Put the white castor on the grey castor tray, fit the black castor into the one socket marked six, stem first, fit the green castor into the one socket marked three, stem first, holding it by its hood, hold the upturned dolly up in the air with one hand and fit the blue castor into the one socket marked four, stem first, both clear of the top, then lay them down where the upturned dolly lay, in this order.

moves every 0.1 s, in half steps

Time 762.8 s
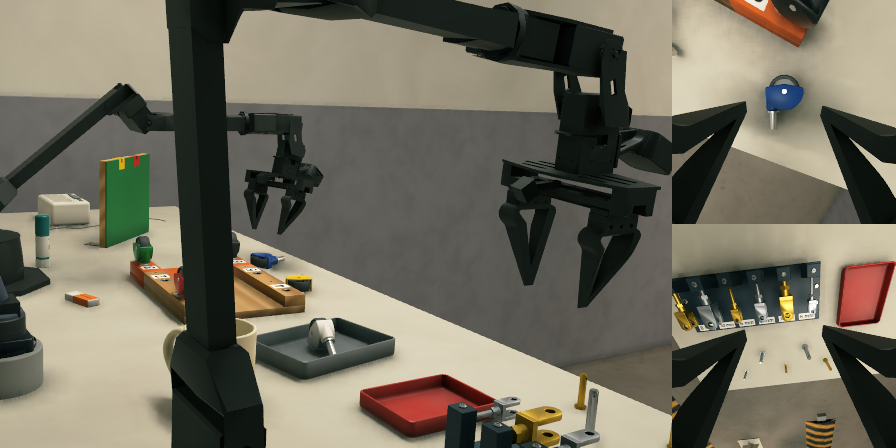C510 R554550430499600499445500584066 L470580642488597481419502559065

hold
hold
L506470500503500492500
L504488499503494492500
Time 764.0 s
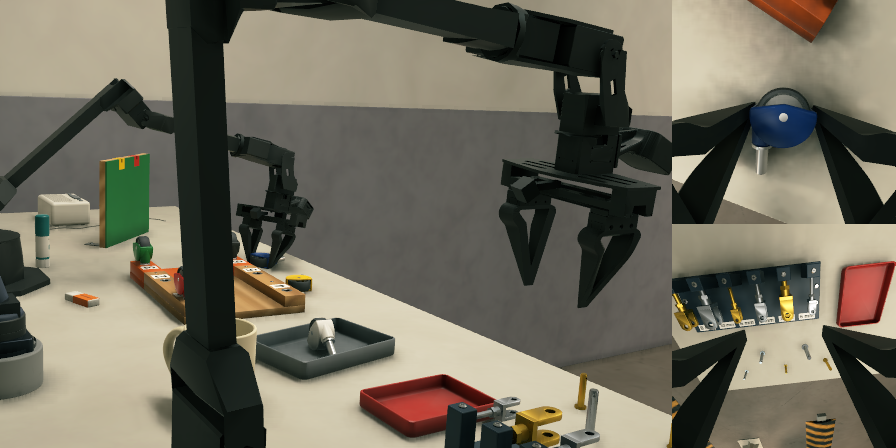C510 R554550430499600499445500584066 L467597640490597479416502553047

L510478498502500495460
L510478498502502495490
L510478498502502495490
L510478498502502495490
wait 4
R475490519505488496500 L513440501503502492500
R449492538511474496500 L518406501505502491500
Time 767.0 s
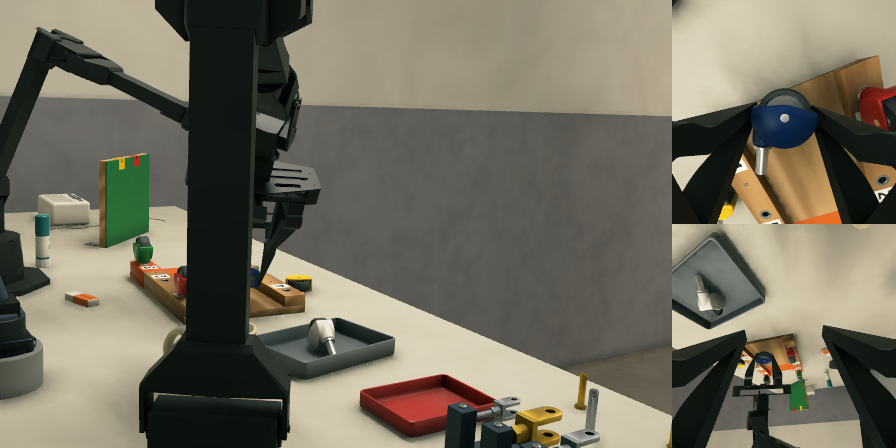C510 R474558493482589541408499461066 L469584554506598483400504491046

L484468444494486490500
L476468425494484490500
L459466394490476491500
L443464370488472492500
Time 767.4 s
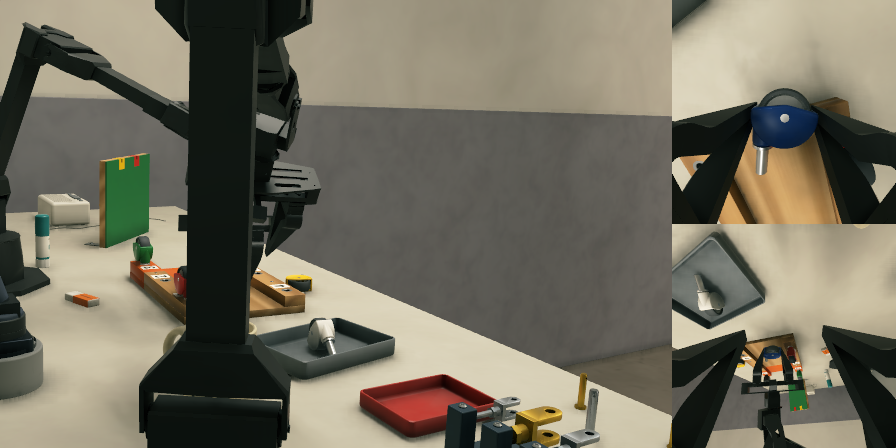C510 R474558493482589541408499461066 L464584542509598481403504478046

L429466361486470493500
L422470365484470493500
L425480388484474493500
L437492413484478493500
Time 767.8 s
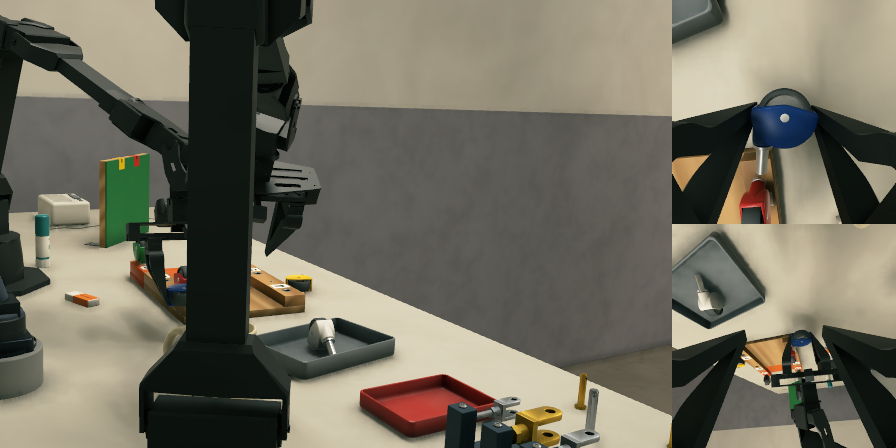C510 R474558493482589542408499461066 L450584521512597477408502461046

L456516444490484496500
L474536467495490498500
L490546485
L497552493
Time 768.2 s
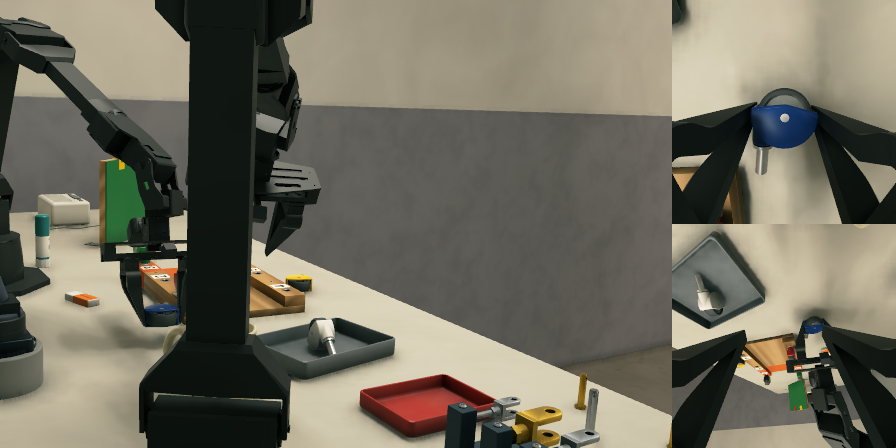C510 R474558493482589542408499461066 L446590516513596475410501456046

L500546496
L502532495
L502518495
hold
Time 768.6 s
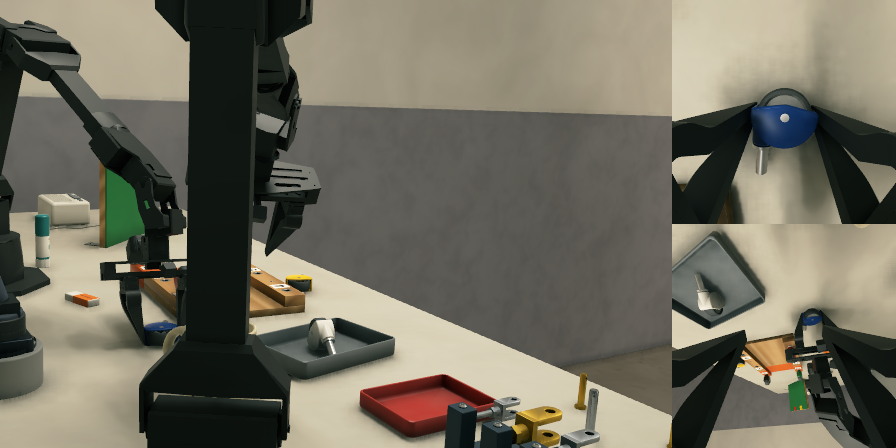C510 R474558493482589542408499461066 L446596516514596475411501455046

hold
hold
L499502498499502498517
hold
hold
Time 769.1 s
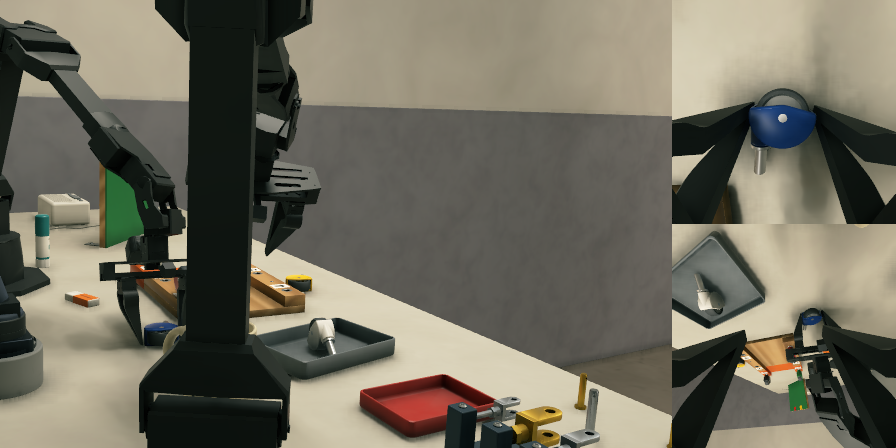C510 R474558493482589542408499461066 L445596516514596475411501455055

hold
L508504503
hold
L509480501
L510440498498502494500
L510408503497502493500
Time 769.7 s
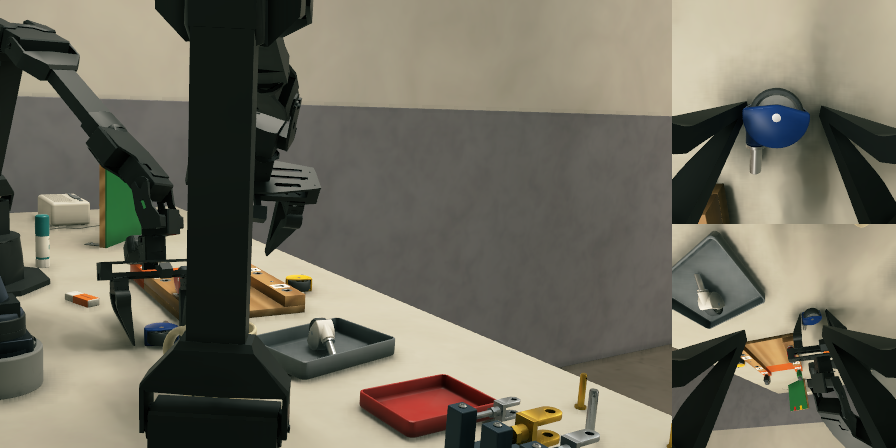C510 R474558493482589542408499461066 L444595516512596476410501456063

L510384509496500491500
L505388533501498491500
L493410563511494496500
L486428583516494498500
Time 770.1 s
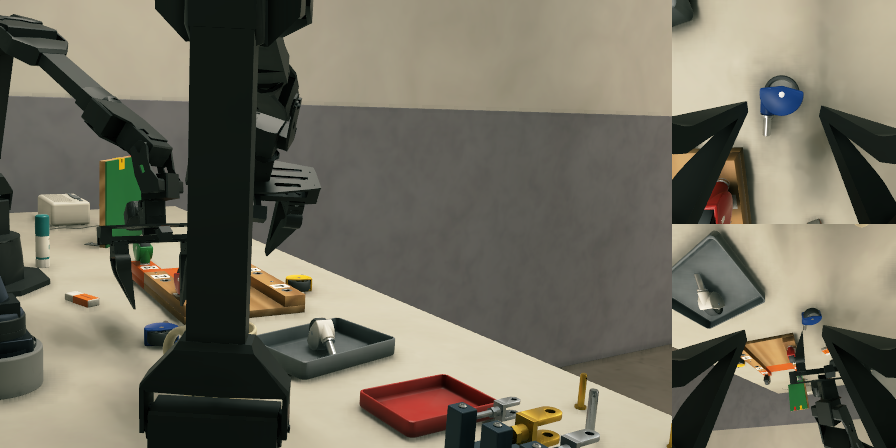C510 R474558493482589542408500461066 L444582520514597478410503456063

L480444590519492499500
R485494517504498500500 L483456580516494498500
R464510529506498498500 L488464561514496497500
R436530545505496496500 L493468546509496496500
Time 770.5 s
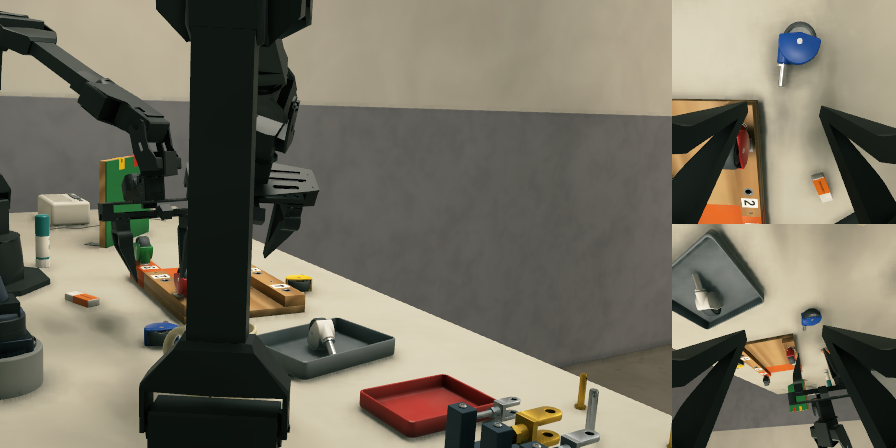C510 R474559493482589541408499460066 L441577532513598488412506454063

R410546560507492495500 L492472540509498496500
R394554569507490495500 L490470549509496496500
R389558573507490495500 L486468568516494496500
R399556571507492495500 L487466579516494496500
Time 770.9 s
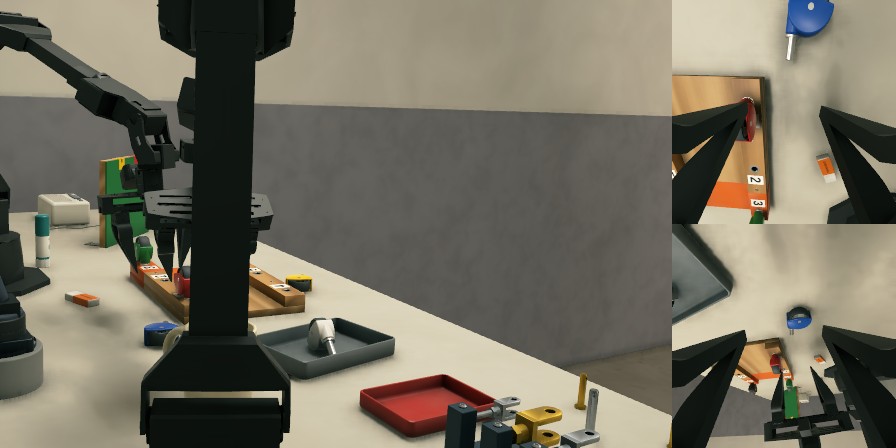C510 R458570503483590541410502457066 L439575540512599496412509453063

R417552566 L485470575516494496500
R441546556508496499500 L488474561514496497500
R462538545 L490478545509496496500
R477524535 L491478542509496496500
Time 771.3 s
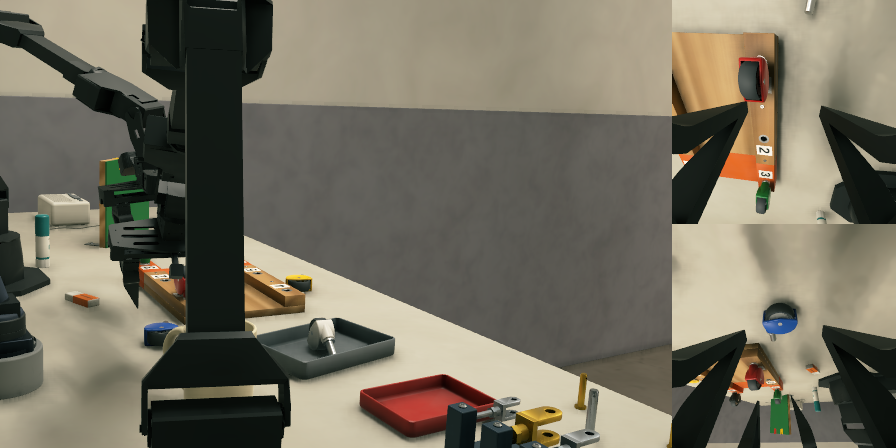C510 R448580510483590541411504455066 L437573550512599504413513452063

L489478554511496496500
R492492518 L488480565516494496497
L486482568516494496500
L486486562514494497500
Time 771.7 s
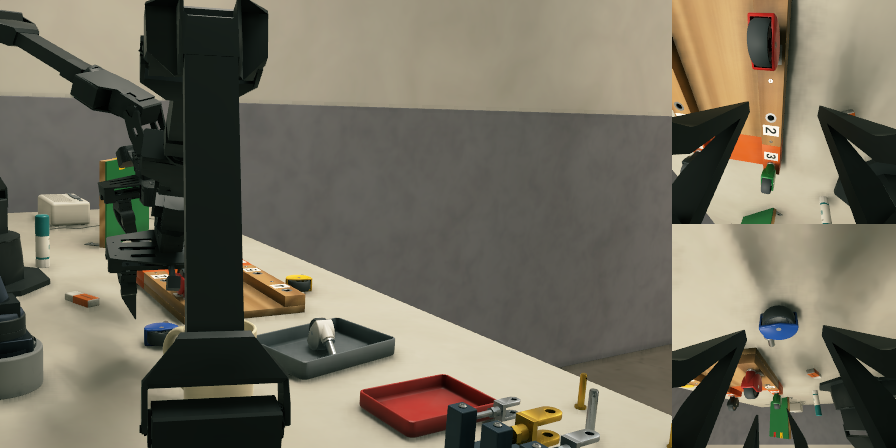C510 R446584512483590541411504455066 L435572558512599511414516451060

L491488551512496497500
R494482513 L493498546510498498500
L495516547510498498500
L496530545508498499500
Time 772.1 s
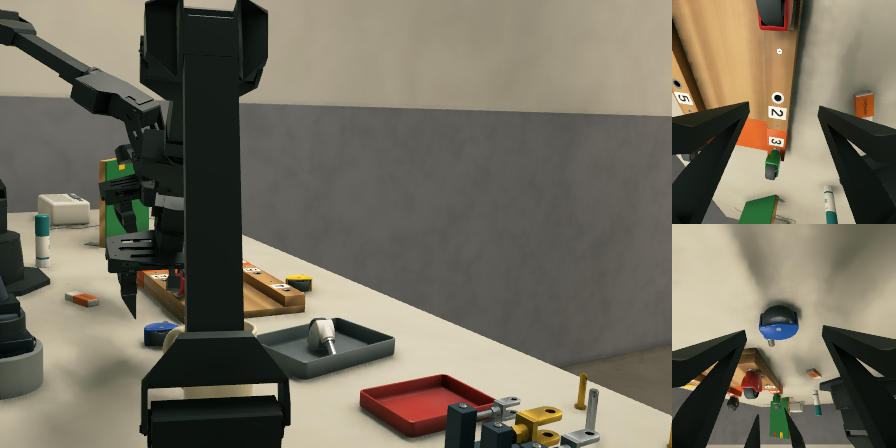C510 R446584512483590541411504455066 L433574567511598519415519450060

L502540536
L503540523
hold
L502512506
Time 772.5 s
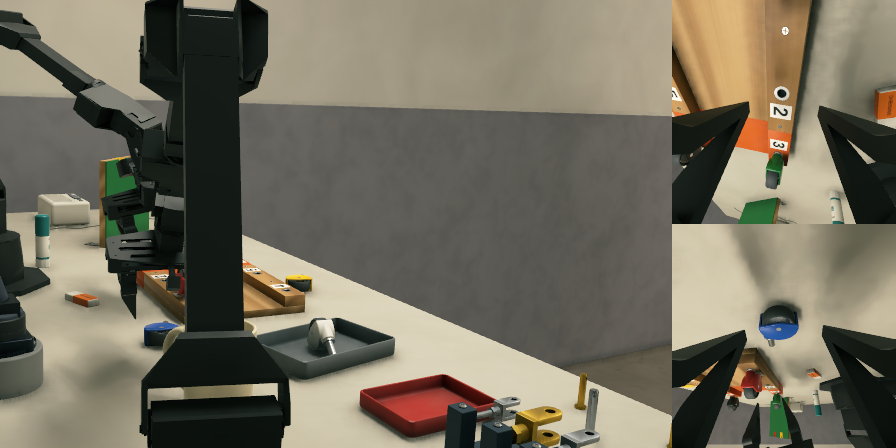C510 R446584512483590541411504455066 L433580572511597521416520450060

hold
hold
R497490525 L504520509
R500498537 L508542514
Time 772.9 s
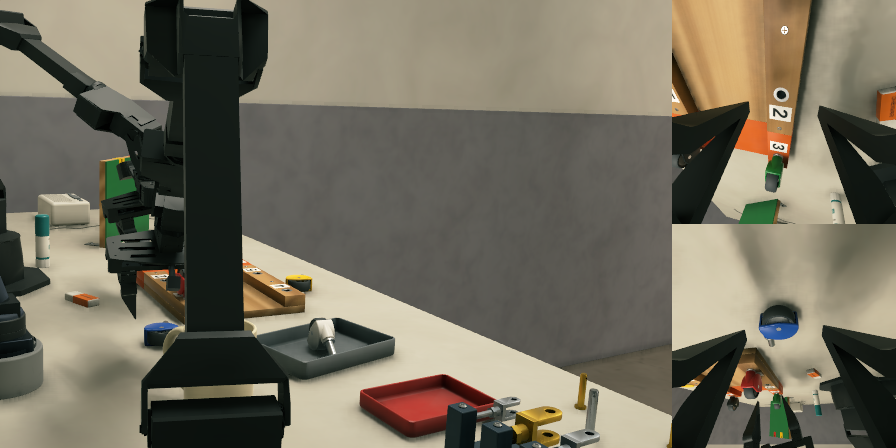C510 R446584512483590541411504455066 L433581572511597521416520450060

R497506540 L509558518
R496512538 L507560519
R488520535 L506552515
R484528535 L505542513
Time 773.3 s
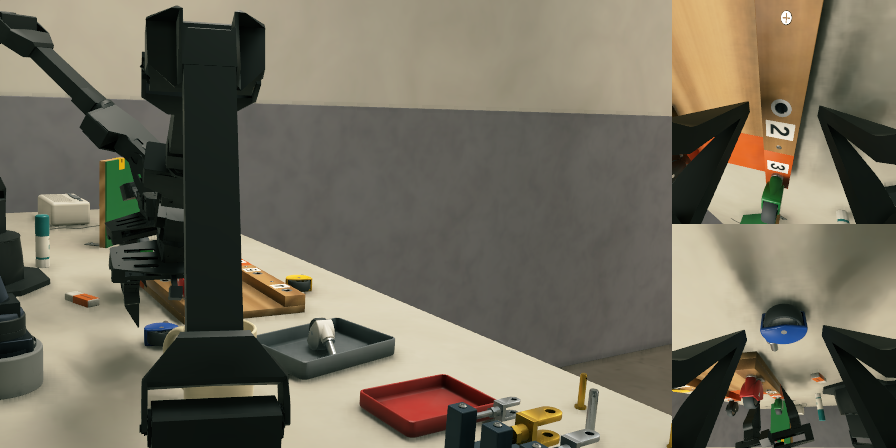C510 R446589516484590541411504455066 L434590574511597521416520450060

R483528533 L506526509
R484522530
R486506525 L503504503
R490494519
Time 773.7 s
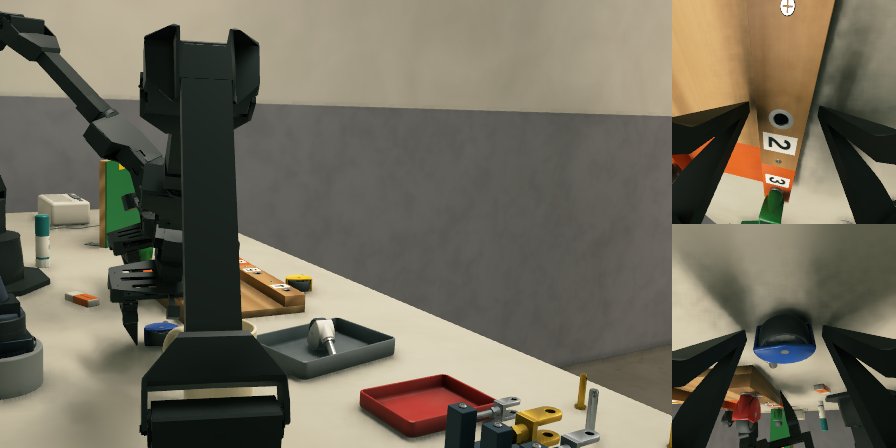C510 R445596519484590541411504454066 L434594575511597521416520450060

hold
R493486514505500502460 L501500504502498499460
R493486514505500502460 L501498504502498499460
R492486512505500502460 L501498502499500498460
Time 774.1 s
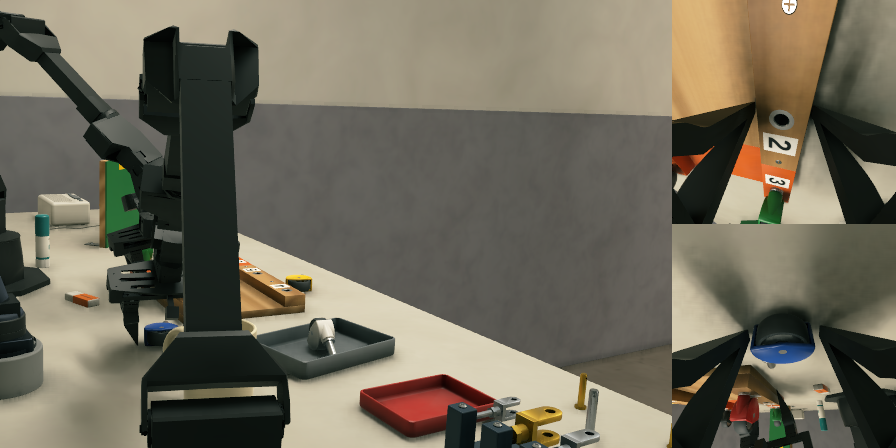C510 R444596519483590541411504454061 L434594575511597521416521450050

R499486513505502502460 L503498501499500498460
R504486516505502502460 L503498501499500498462
R503486514505502502490
R503486514505502502490
R503486514504502500490
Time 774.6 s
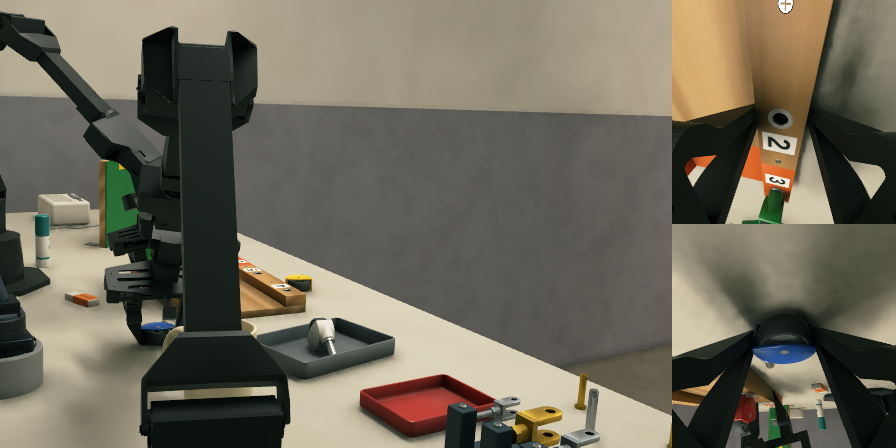C510 R443596520483589541411504454046 L434594575511597522415521451038

hold
hold
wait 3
R500442511507500501500
R500402511
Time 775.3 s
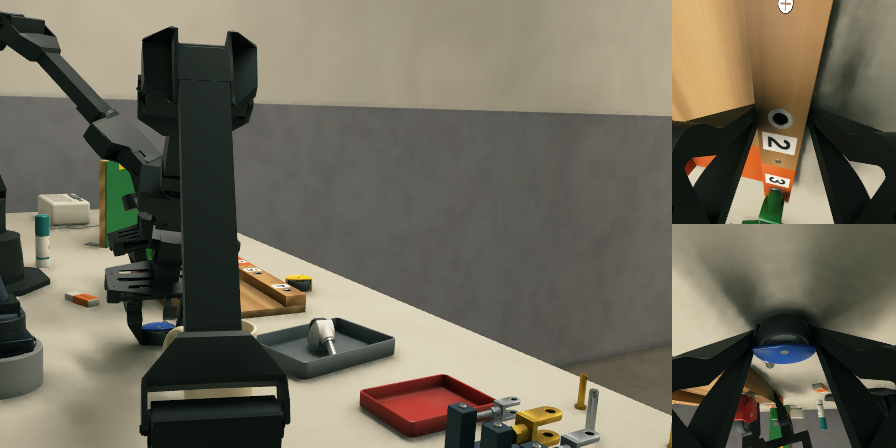C510 R444596519483590541411504454046 L434594575511597522415521451038

R501370504
R501350504512502504500 L504494500
R506358500507508508500 L514468497499498492500
R510376498499516513500 L524440495497500486500
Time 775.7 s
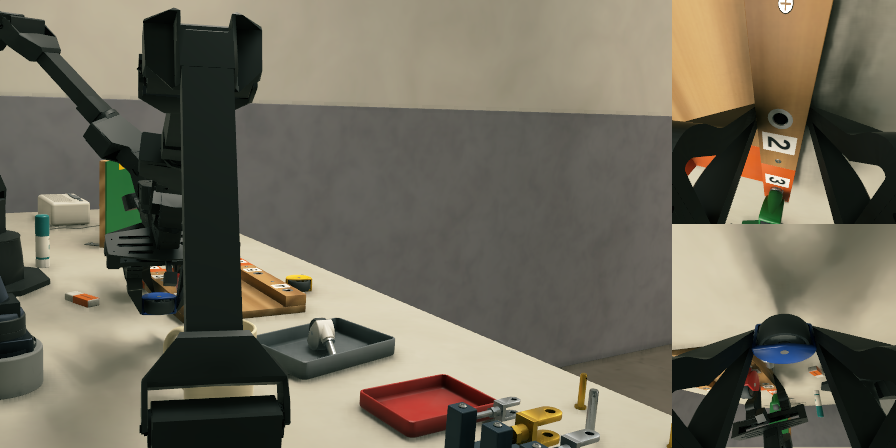C510 R444583518484590540411504455046 L434594575511597522415521451038

R518398497482530520500 L526418494496500484500
R526414496468542528500 L529400492
R531418496458552534500 L527396491498502484500
R531424496453556538500 L521400487498504486500
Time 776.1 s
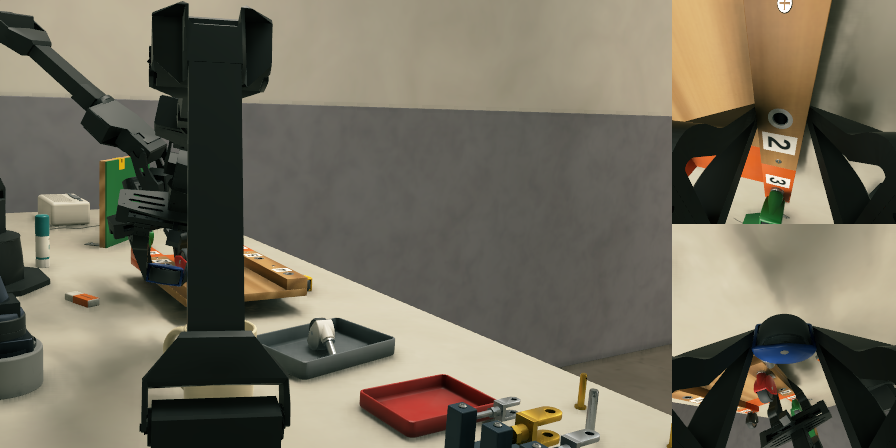C510 R448572515479594528404486476046 L434586575512597521415521451038

R528436495449556540500 L514408475498510486500
R526440496449556540500 L508416460498516486500
R522442495449556540500 L496436443497526488500
R522444495449556540500 L488454432498532490500
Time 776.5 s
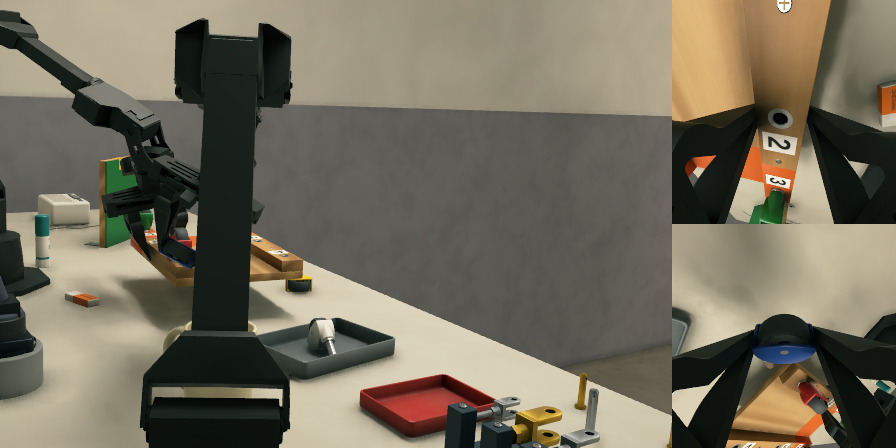C510 R452565514465593508408464517046 L433578570513597520412521457038

R520444496451554539500 L485466420498538490500
R521444498452554541500 L483472414497538488500
R521444498452554541500 L486474413497540488500
R521446498452554541500 L493474412496538489500
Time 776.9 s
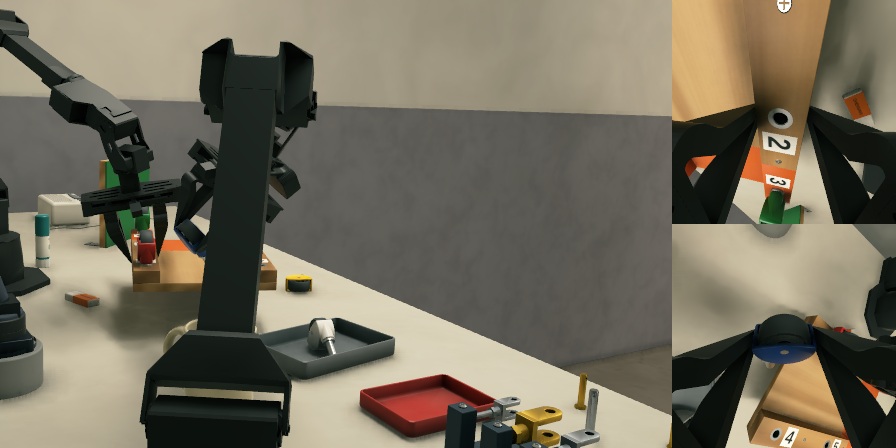C510 R456560513448585496426457552046 L429577559516597517406521474038

R522448495449554540500 L496474415496536489500
R519448494449554540500 L498476421496532489500
R520438496452556541500 L502474430496526489500
R518428501458556541500 L506474441496522491500
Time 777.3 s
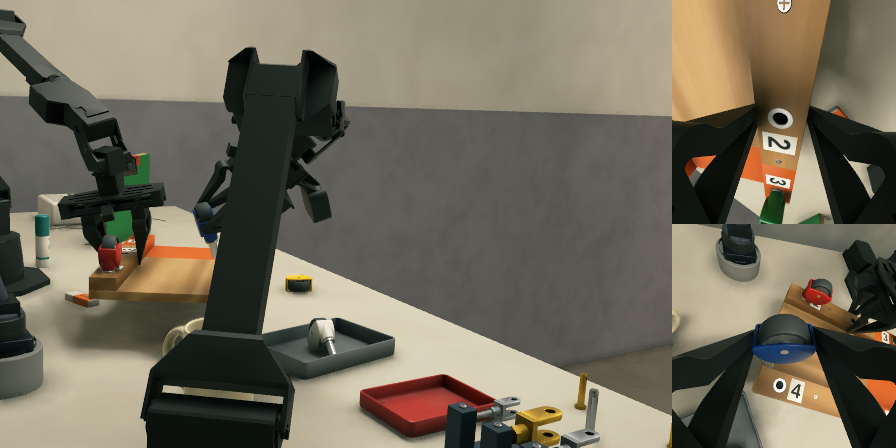C510 R460554512427568493462468587046 L425577546520597513402521496038

R516434502463550537500 L511476459496514491500
R513438506470542532500
R507460512477532524500
R503484518483522518500
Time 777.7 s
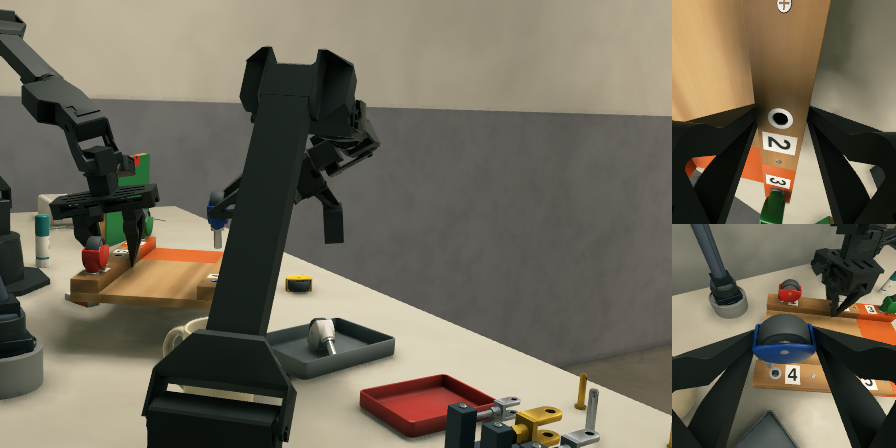C510 R463550513415552499491487599046 L424577542521597512402521502038

R499500524494512511500
R493514526500506506500
R495506524
hold
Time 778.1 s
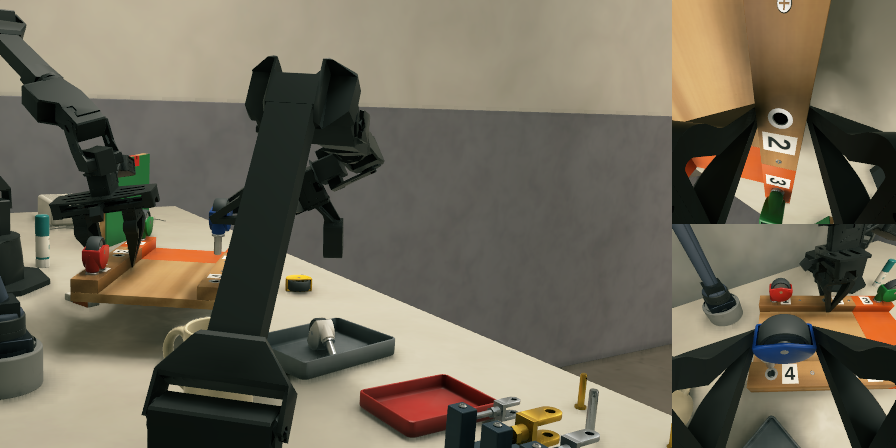C510 R463553515413549501497492600046 L424577542521597512402521502038

hold
hold
R497484499508500503509
R500492494
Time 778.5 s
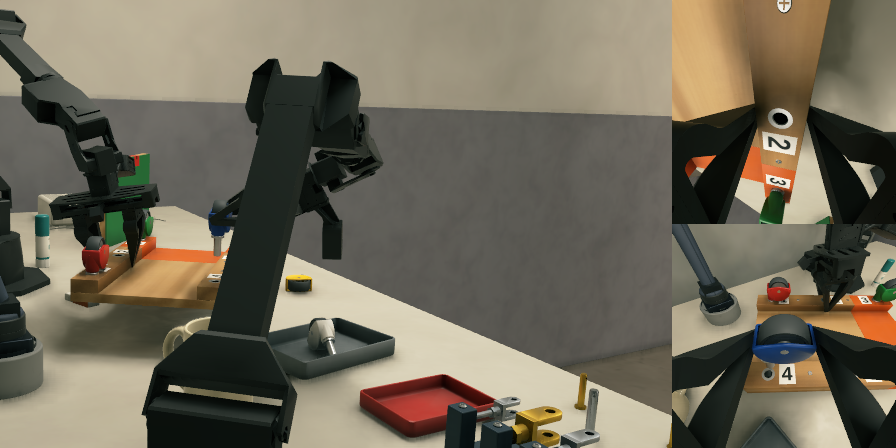C510 R462554516413549502497491600046 L424577542521597512402521502038

R499510492503500503509
R500520496500502504509
R500520500501502502509
R501520502 L518478491
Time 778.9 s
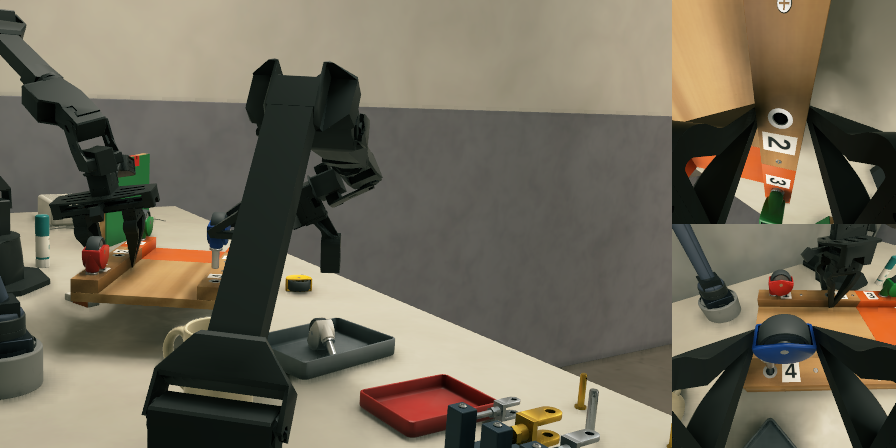C510 R462559515412548501497491600047 L424577542521597512402521502038

R501512502501502502509
hold
hold
hold
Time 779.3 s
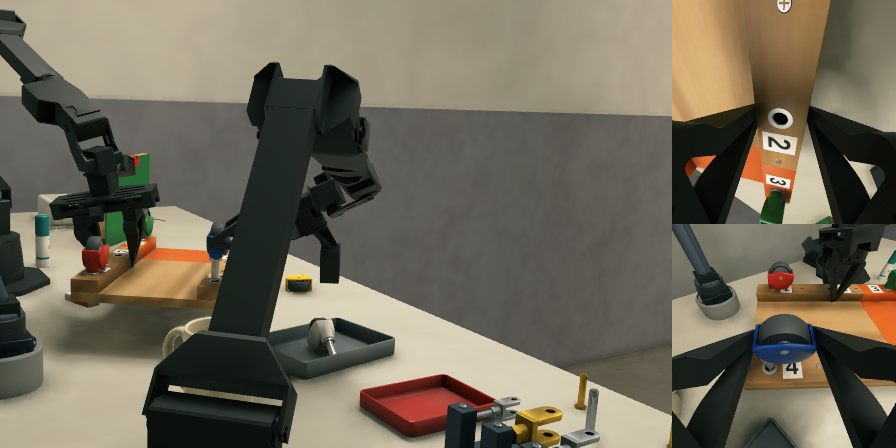C510 R462561515412547501497492600047 L424577542521597512402521502038

R503478501506500500500
R504470499510500498500
R504472499
R504476499
R503486501506502500500
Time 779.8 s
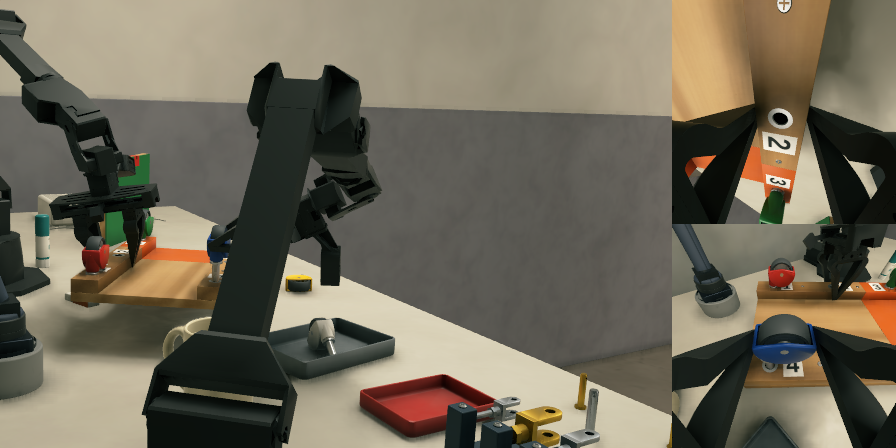C510 R462562515412548501497492600047 L424577542521597512402521502038

R503496501504500500500
R499498498
R497498497
R496500500
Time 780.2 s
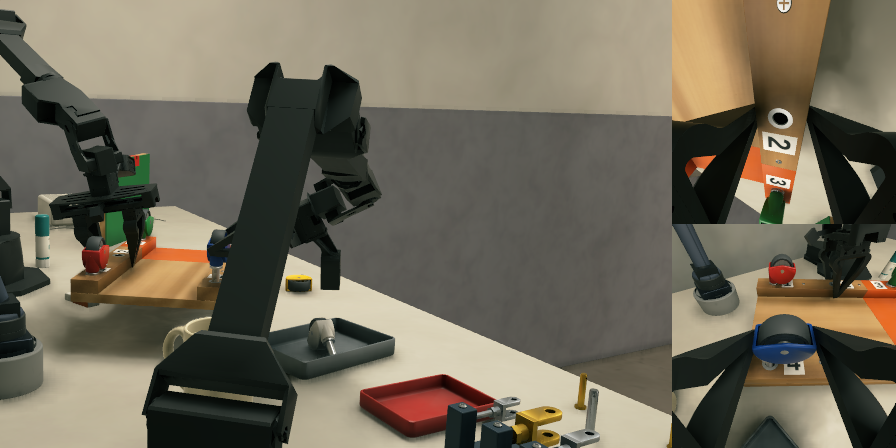C510 R462564514412548501496491599047 L424577542521597512402521502038

R495498504501500502500
R498496505
R501496504
hold
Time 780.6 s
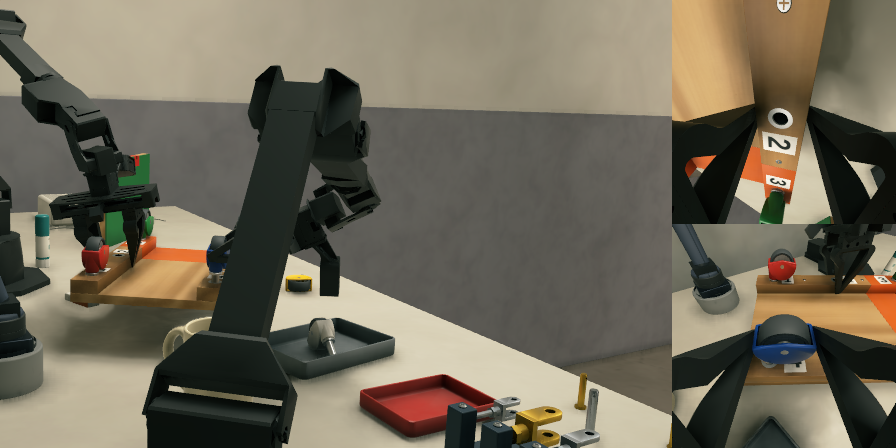C510 R462566514412548501496492600047 L424577542521597512402521503038

R501486504504502500500 L518478491494498491500
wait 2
R498486501505500502500
R494488500
R494492502 L519478494
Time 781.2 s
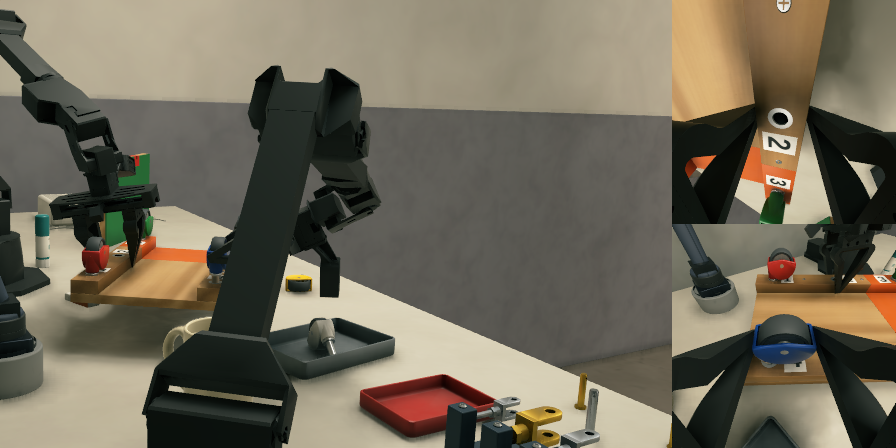C510 R462566514412547501497492600047 L424577542521597512402521503038

R494494502507500501500 L522480495
R500496504 L522480495494496491500
R504498505505502502500
R504500505 L518478491494496491500
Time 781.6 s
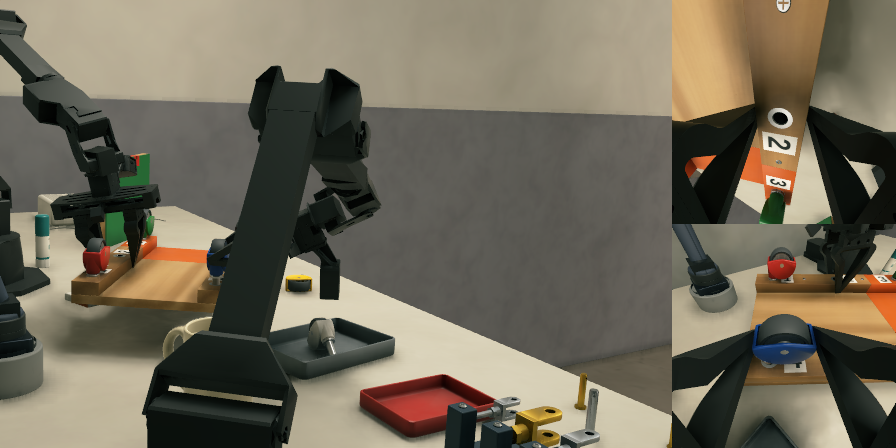C510 R462567515412547502497490599047 L424577542521597512402521503038

R503502503 L516476487494498491500
R501500502
R498498501503500501500 L517476489
hold
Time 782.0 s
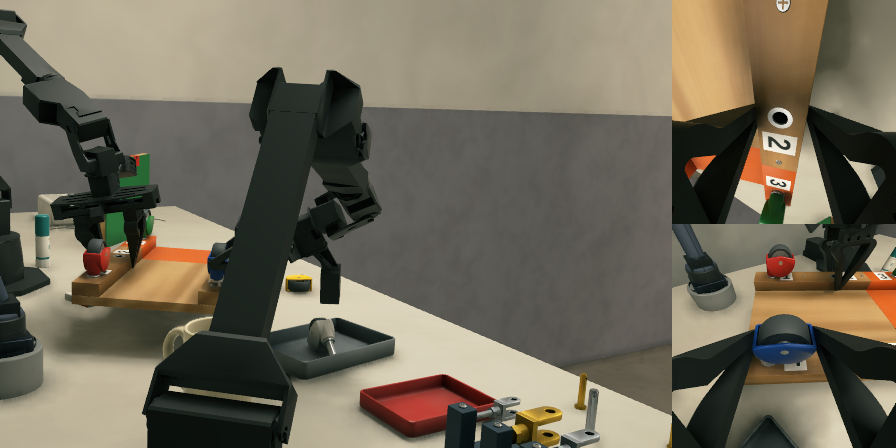C510 R462568515412547502497490599047 L424577542521597512402521503038

hold
hold
R498492501504500500510
R498492501504500500505
hold
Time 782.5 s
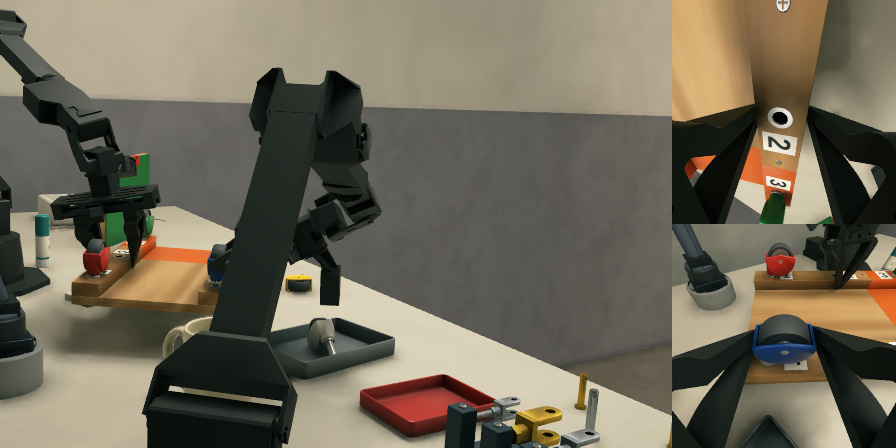C510 R462569515412547502497490599047 L424577542521597511402521503038

hold
hold
hold
R499488503503500501500
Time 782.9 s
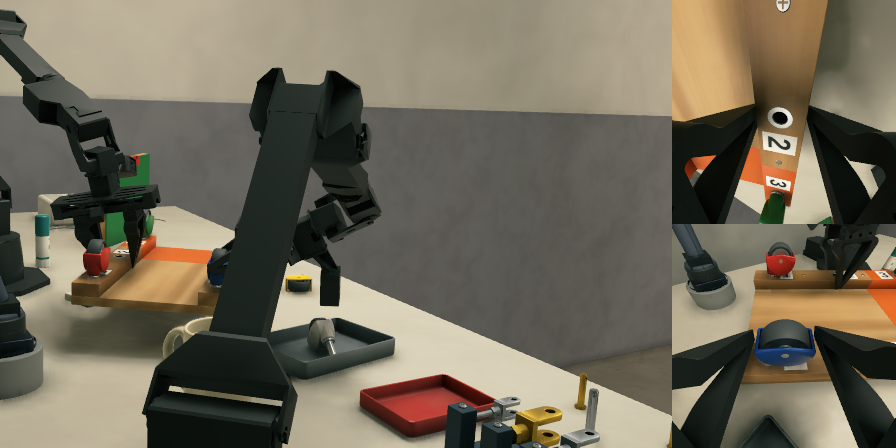C510 R462569515412547502497490599052 L424577542521597511402521503038

R499492503
R501496502
hold
hold
hold
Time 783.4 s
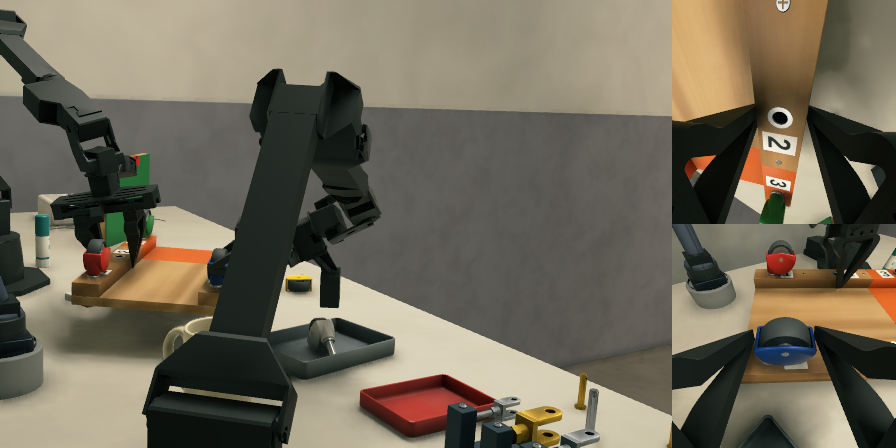C510 R462569515412547502497490599052 L424577542521597511402521503038

hold
R501492504503500501510
hold
hold
hold
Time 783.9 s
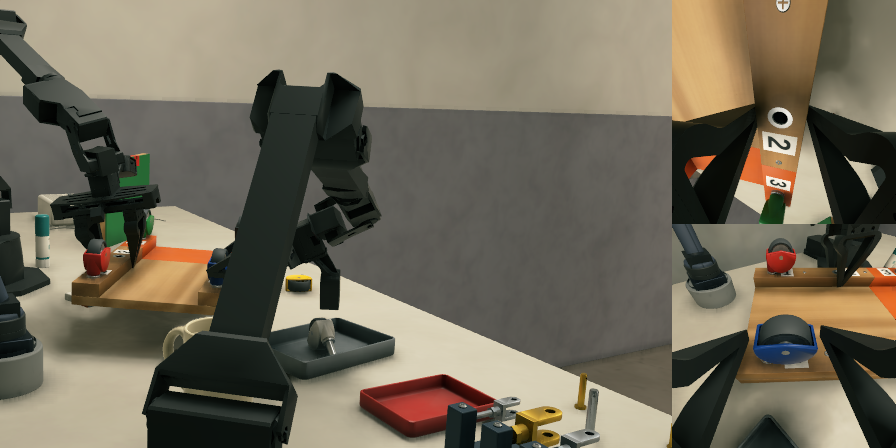C510 R462570515412547502497490599062 L424577542521597511402521503038

R508468503506500500500
R520432501510500498500
R534404499
R548384500
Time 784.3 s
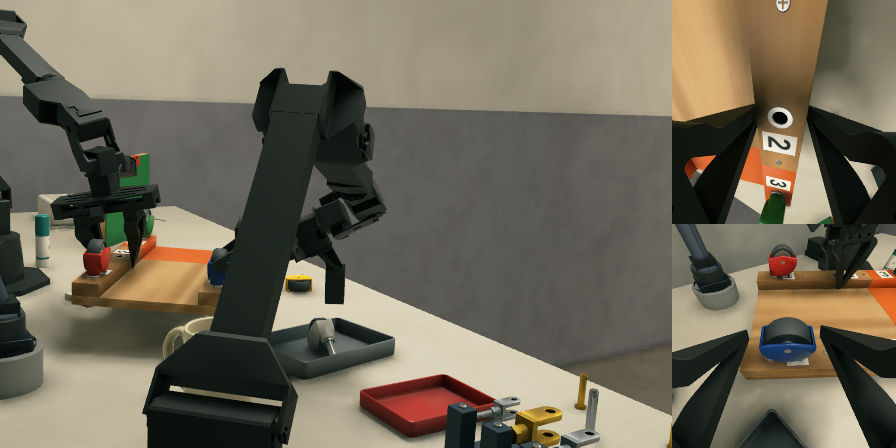C510 R465566514412547501497491600062 L424577542521597511402521503038

R559382502514504497500 L519476503494492490500
R570398502514508497500 L521474526493484488500
R577410503512512497500 L527474552493472488500
R579420503512516497500 L534474573493464488500
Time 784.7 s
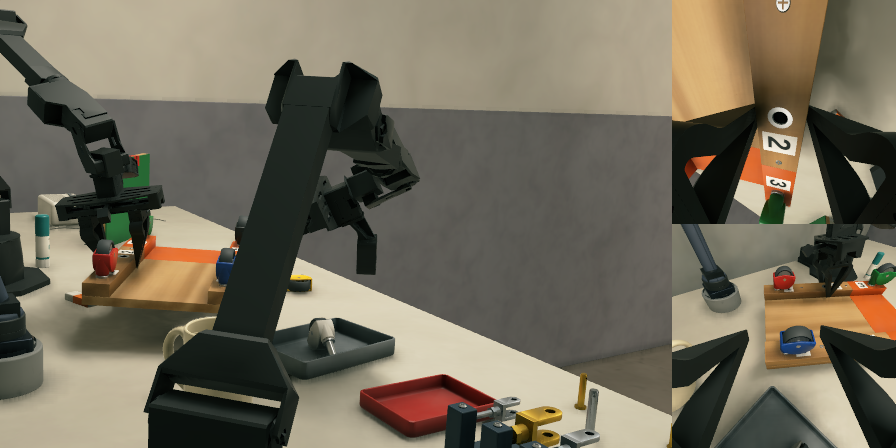C510 R476556514412547506501490600062 L425578547520597513402520496038

R572428503510516498500 L539472581492460486500
R559434502512514497500 L539474581492460486500
R539440501 L539480579494462485500
R520446501 L537490580496462489500
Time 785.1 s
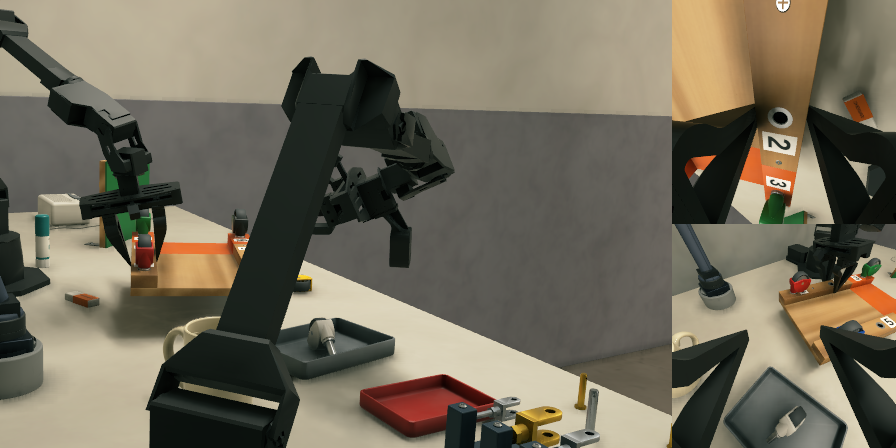C510 R485553515413548512509490599062 L429578560518597515406521474038

R507450501 L536494578496464491500
R500452500510500498500 L538498577498466490500
L533506566499470492500
L530516553499478492500
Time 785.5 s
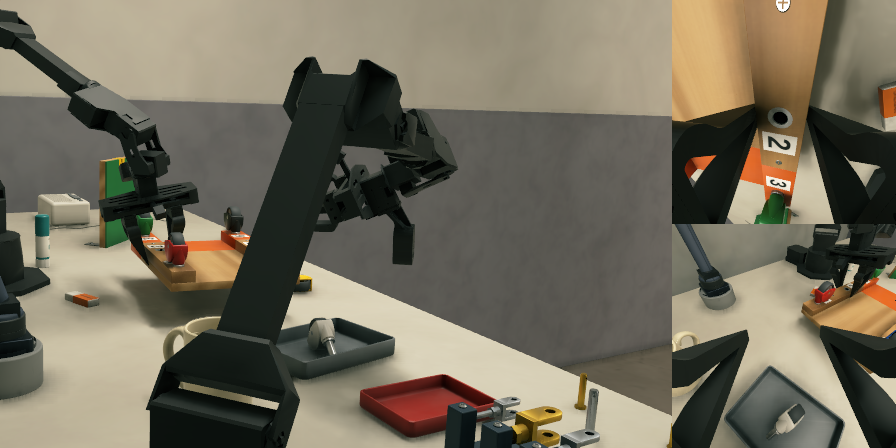C510 R486553515413548512509490599062 L433581572516597518413522457038

L525528535501486491500
L519542520
L516544507
L515538500500500496500
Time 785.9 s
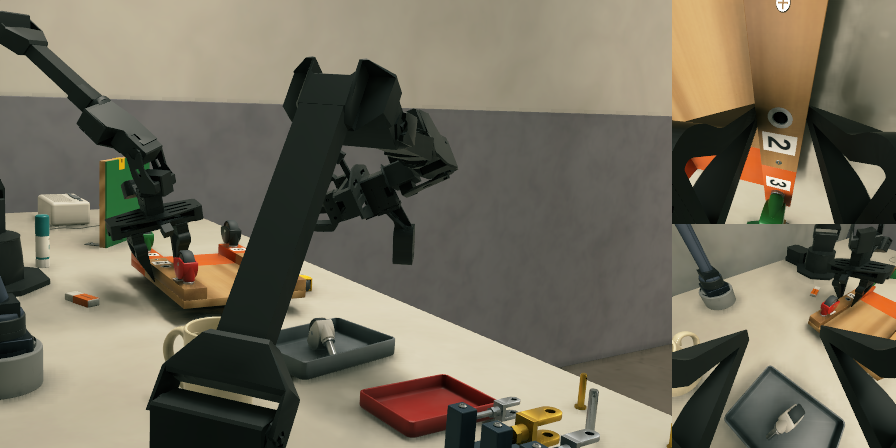C510 R486553515413548512509490599062 L434589575515597518415522453038

L513532499501500497500
L506528500502498499500
L504520500504498499500
L506508500
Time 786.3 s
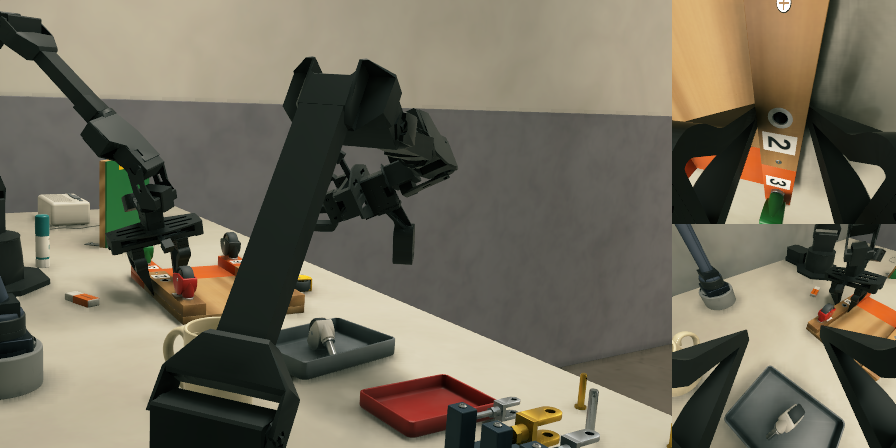C510 R486553515413548512509490599062 L434594575513597520414521453038

hold
hold
L504504500499500498518
hold
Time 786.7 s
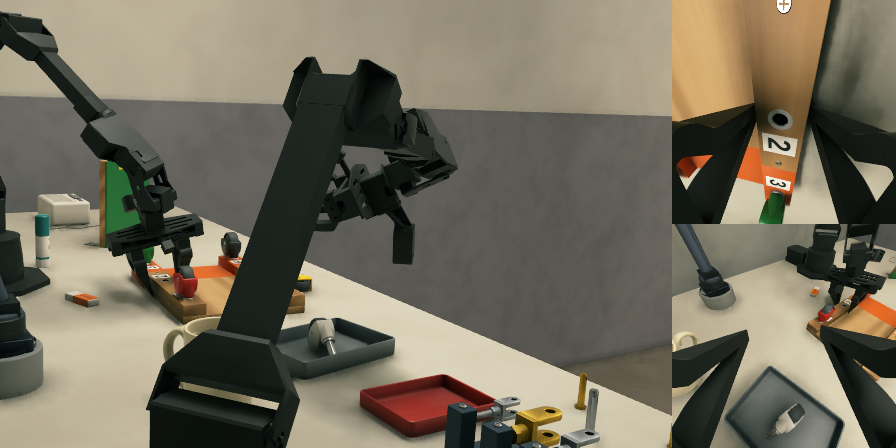C510 R486553515413548512509490599062 L434594575514597520415522453047

L504502500
hold
L504480500
L511448500500498496500
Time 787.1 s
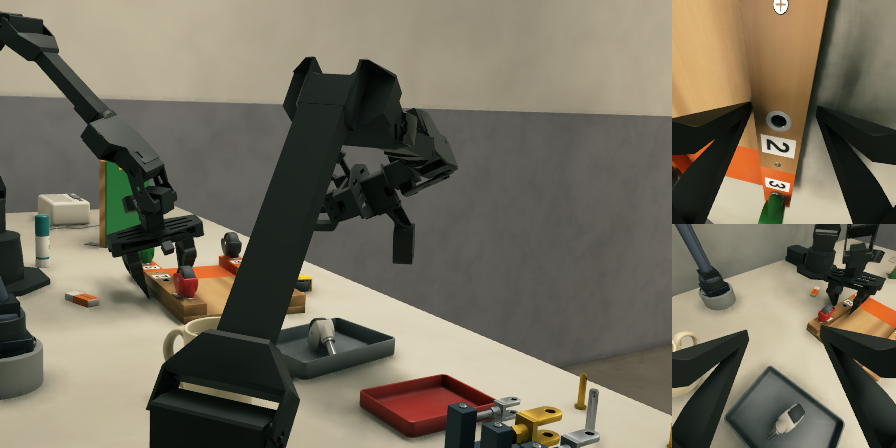C510 R486553515413548512509490599062 L434594575513597520414521453056

L513414499499498492500
L516386498
L512382497
L510386498
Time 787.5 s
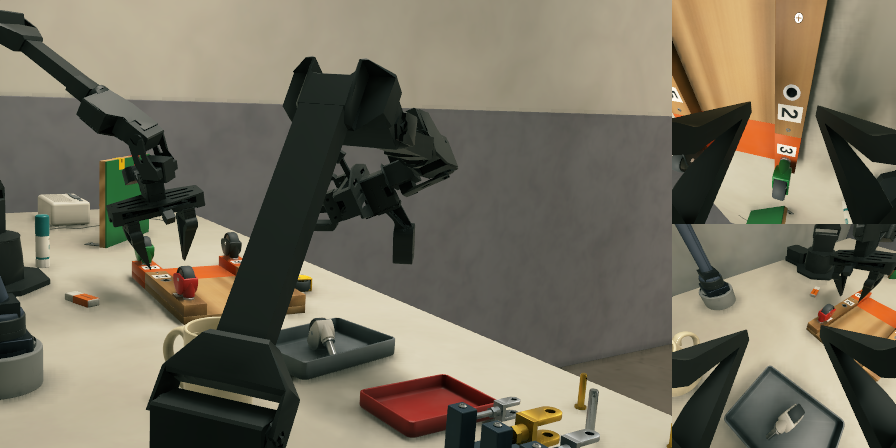C510 R486552515413548512509490599062 L434582575515597520415523453056

L508398499498500494500
L508414499
L506434500
L506454500
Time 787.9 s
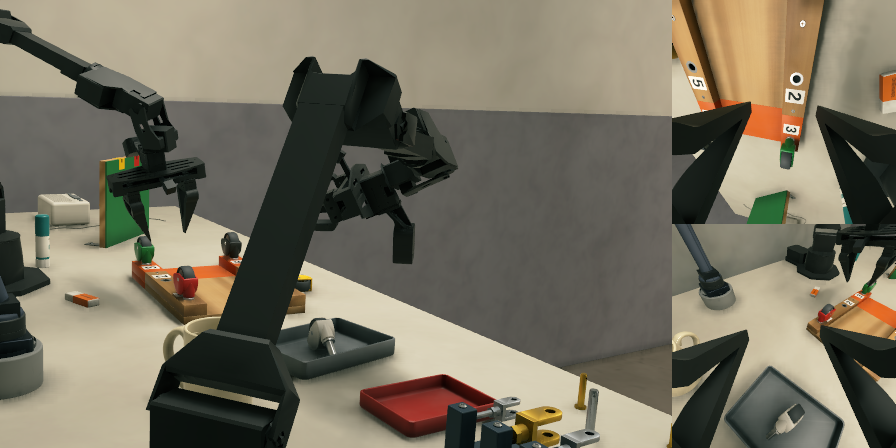C510 R486552515413548512509490599062 L434570575514597520415522453056

hold
hold
hold
hold
